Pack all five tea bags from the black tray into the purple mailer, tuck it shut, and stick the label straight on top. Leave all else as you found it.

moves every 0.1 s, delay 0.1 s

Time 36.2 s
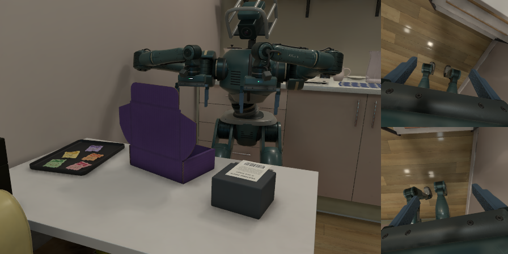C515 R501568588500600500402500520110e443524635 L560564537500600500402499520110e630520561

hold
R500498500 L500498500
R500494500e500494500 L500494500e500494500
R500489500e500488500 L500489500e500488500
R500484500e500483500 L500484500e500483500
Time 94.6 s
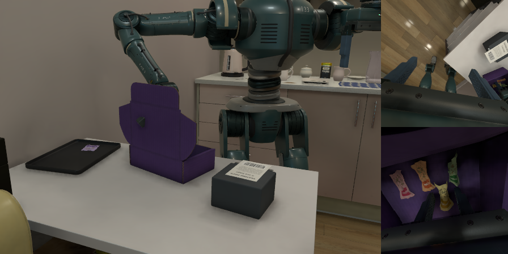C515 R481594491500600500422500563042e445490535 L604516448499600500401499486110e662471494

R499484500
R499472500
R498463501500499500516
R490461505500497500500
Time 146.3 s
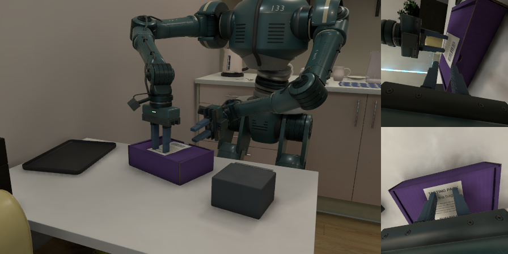C515 R478580476499600500425499566033e457493541 L502573493435521427514598516030e583535479

R511493512 L532489476e527484475
R513498516 L532490476e530484477
R512503514 L532490476e532484479
R508506508 L531489477499500500500e532484481
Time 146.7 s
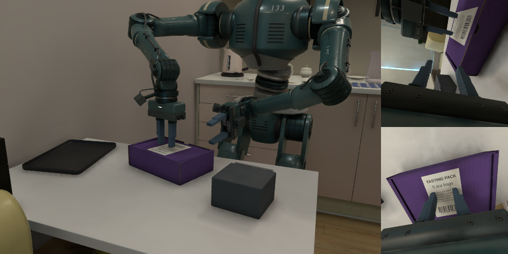C515 R482577481499600500425500566033e455491544 L515568483435521427514598516050e595529469

R504510504 L526492481e527486486
R501510501 L518495486
R499507500 L509497492
hold
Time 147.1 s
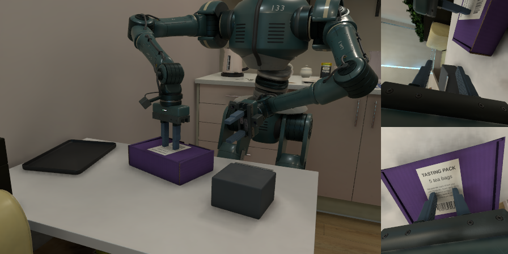C515 R485580483499600500425500566034e455492544 L526564475435521427514598515050e606523462

R499502501
R500497501
R503493504 L500500500
R506490507
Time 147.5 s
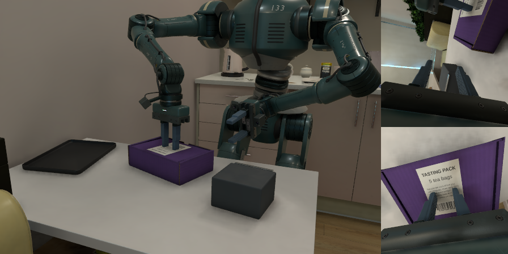C515 R485580483499600500425500566033e455492544 L527564474435521427514598515050e607523462

R511493512e496492505
R514498516e497495504
R512504514e498500503
R507507508e500502500
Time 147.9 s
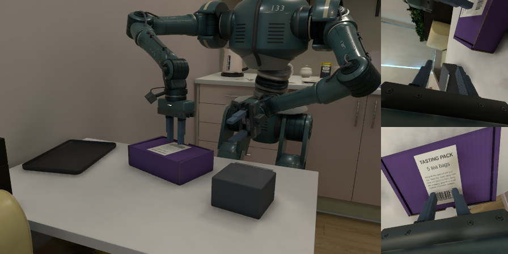C515 R489577488499600500425500566033e453489546 L527564474435521427514598515050e607522462

R503510504
R501510501
R500508500
R500506500
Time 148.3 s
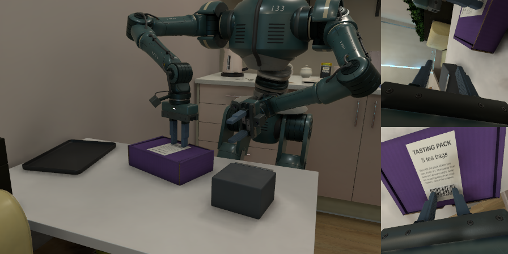C515 R491580490499600500425500566034e453491546 L527564474435521427514598515050e607523462

R500503500
R500497500501500499516
R499488500
R496478500
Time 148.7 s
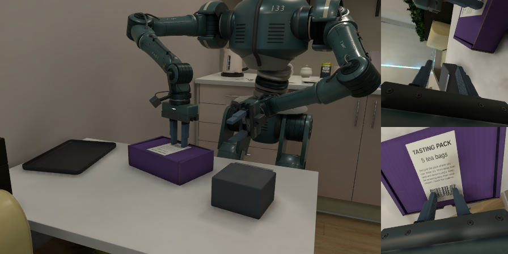C515 R491580490499600500425499566036e453491546 L527564474435521427514598515050e607523462

R490470502
R484464502e491478515
R480462502e491476517
R479463502500500500500
